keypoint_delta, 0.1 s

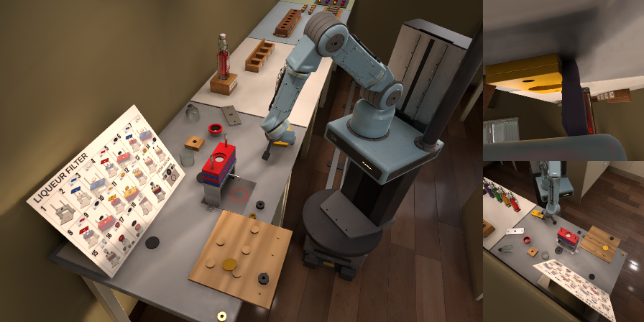R 140 823 985, 9 83 55, -99 0 16, 67. Base. Camera 1689, 1 69 72, 100 -1 0

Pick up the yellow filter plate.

R500499500500500499500500499 B500500500
